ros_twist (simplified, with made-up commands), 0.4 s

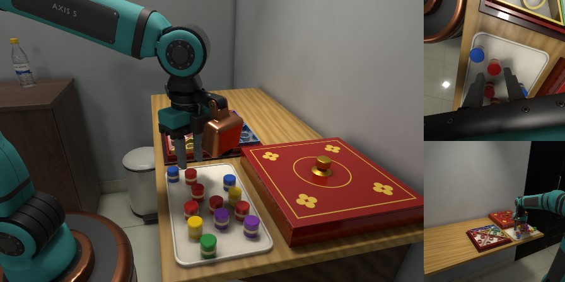R 500 -85 65, 0 0 -100, 80 60 0, 33. Camera 499 -579 366, 8 88 -46, 100 -10 0

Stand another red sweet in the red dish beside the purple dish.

twist: {linear: {x: 0.000, y: 0.001, z: -0.049}, angular: {x: 0.00, y: 0.00, z: 0.00}}
gripper: {position: 0.033}
